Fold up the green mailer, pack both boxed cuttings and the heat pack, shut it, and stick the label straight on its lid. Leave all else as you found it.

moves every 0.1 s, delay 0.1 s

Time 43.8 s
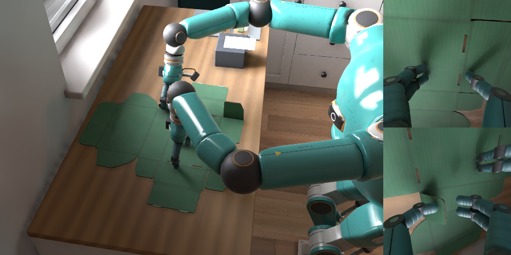C545 R478725498491592463479462410030t500476629i512523630m488523630e549670553 L485732458495600502476501403073t500544645i512454646m488456646e521670389

R496516487496500501500
R497514491e498504495
R498511496
R498507498t500500501
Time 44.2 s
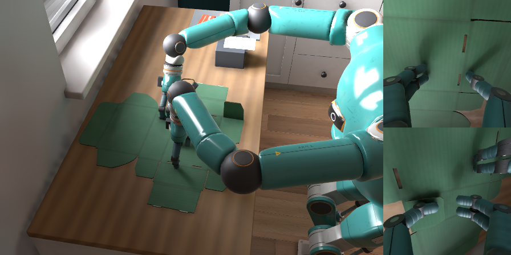C545 R476731493490590458480456412030t500477629i512523630m488523630e549675551 L485732458495600502476501403073t500544645i512454646m488456646e521670389

R499504499
R500496502
R501488506
R502480513504500499500t500499500
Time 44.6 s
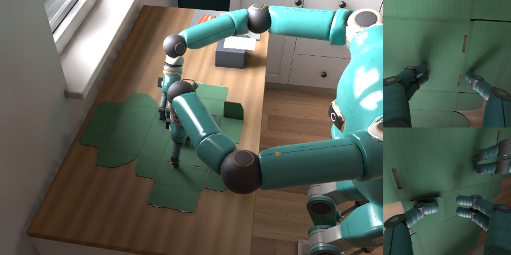C545 R477730493490590458480457412029t500477630i512523630m488523630e549675551 L485732458495600503476501403073t500544645i512454646m488456646e521670389

R503477518508500498500
R505476524509500498500
R508477529509500498500
R515483534508500498500
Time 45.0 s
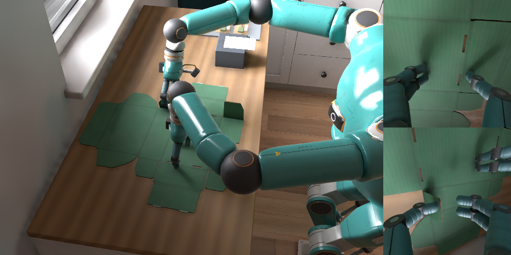C545 R479718504492595469479468408030t500476630i512523630m488523630e550666555 L485732458495600502476501403073t500544645i512454646m488456646e521670389

R523493537507500498500e518488528
R529502539505500498500e523491533
R533506539504500498500
R534509538504500498500
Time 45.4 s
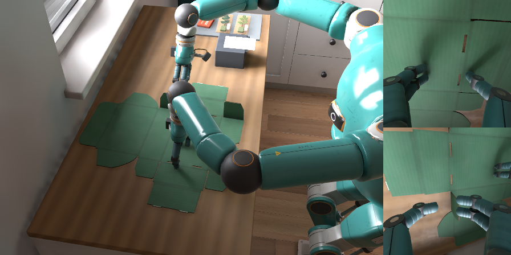C545 R490717519494597477478476406030t500476630i512523630m488523630e557663566 L485732458495600503476501403073t500544645i512454646m488456646e521670389

R534509538504500499500
R533510537504500499500
R530512534504500498500
R520522523
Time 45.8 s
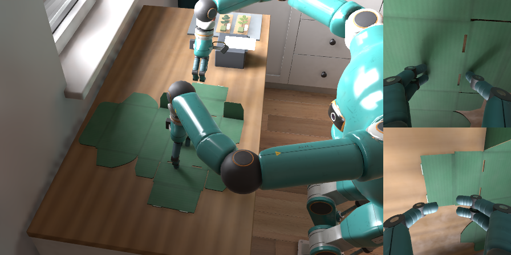C545 R505721536495598483477482404030t500476630i512523630m488523630e571662580 L485732458495600503476501403073t500544645i512454646m488456646e521670389

R510531513501500499500e510505507
R503530505e501507501
R500522501
R499517499
